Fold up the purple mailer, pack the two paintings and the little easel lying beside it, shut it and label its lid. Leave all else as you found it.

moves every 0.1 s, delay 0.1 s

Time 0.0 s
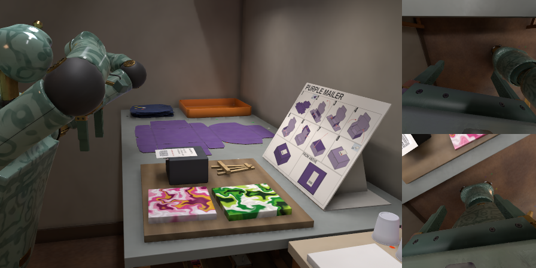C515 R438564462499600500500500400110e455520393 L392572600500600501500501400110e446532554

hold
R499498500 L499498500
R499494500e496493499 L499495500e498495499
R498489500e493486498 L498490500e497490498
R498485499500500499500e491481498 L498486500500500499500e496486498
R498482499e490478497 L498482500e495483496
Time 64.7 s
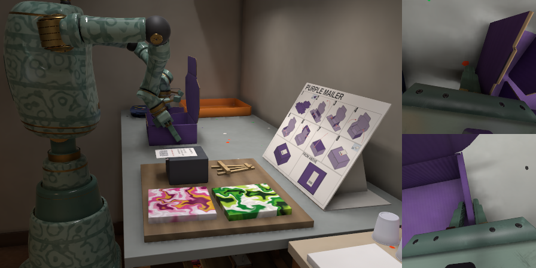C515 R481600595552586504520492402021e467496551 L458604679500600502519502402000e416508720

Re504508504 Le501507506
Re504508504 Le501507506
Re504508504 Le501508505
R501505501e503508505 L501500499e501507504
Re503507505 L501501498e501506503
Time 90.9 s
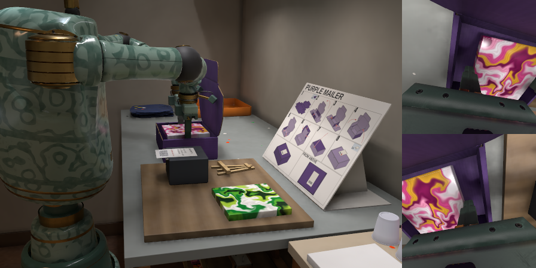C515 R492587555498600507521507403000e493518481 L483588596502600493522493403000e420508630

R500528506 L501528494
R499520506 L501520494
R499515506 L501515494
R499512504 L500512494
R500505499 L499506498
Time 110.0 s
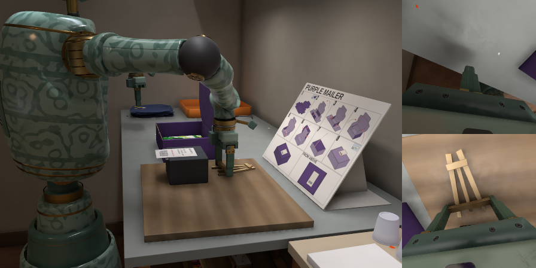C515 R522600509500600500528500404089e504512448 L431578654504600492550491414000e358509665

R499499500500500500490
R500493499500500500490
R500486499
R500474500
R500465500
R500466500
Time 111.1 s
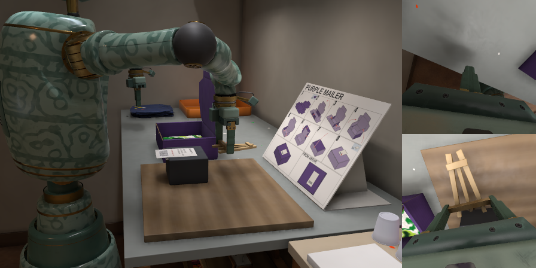C515 R522582509500600500528500404089e501505444 L431578654504600492550491414000e358509665

R490492501
R479482502
R467471504500501500500e495487493
R458464506e494484495
R455462507e496485500
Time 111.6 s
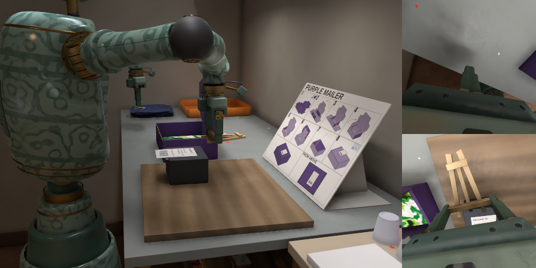C515 R511573511501600500527500404089e499502442 L431578654504600492550491414000e358509665

R455464511500501501500e500484507
R458474522e508481523
R461484535500501501500e517482541
R463492544500501501500
R463495550500501501500
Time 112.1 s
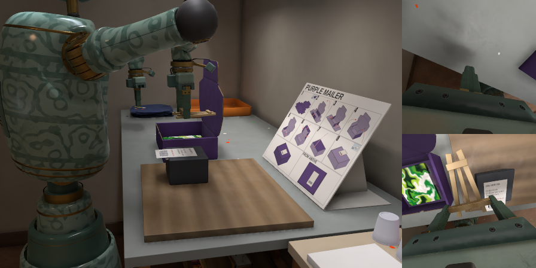C515 R490559520501600500526499403089e502493451 L431578654504600493550491414000e358510665

R464497551501501501500
R465499551501501501500
R473505550501501501500
R483514549502501501500
R497526546502501501500
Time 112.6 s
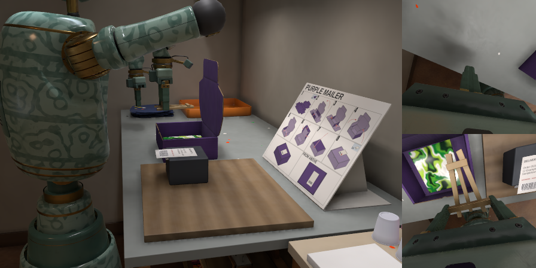C515 R472559550501600499523499403089e508489487 L431578654504600493550491414000e358509665

R509535544
R514540541
R514542536
R510543524
R505542513501501499500
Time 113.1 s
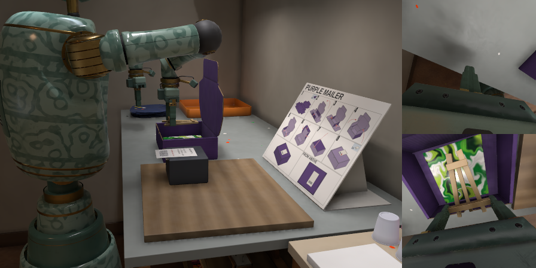C515 R477579571499600499523499403089e507501508 L431578654504600493550491414000e358509665

R502534505
R500524501
R500515500
R499510500
R499507500
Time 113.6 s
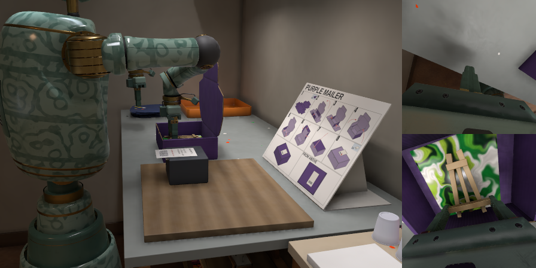C515 R477594573500600500522500402089e506511513 L431578654504600493550491414000e358510665

R500506500500500500519
R500504500
hold
hold
R500498499
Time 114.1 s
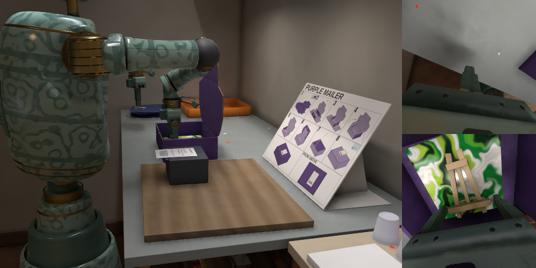C515 R477596573500600500522500402108e506513513 L431578654504600492550491414000e358510665

R500490499
R500481500
R499470500
R499463500
R500467499
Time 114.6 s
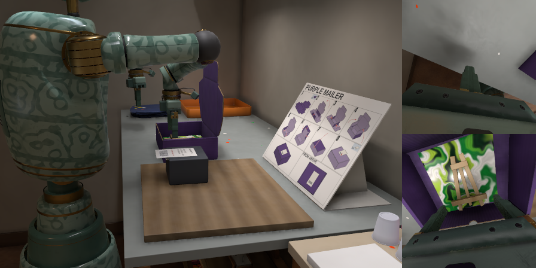C515 R477586573500600500522500402108e506508512 L431578654504600492550491414000e358510665

R500477499
R500488500
R500496500
hold
hold
R500498487502503501500 L507490495497496501500
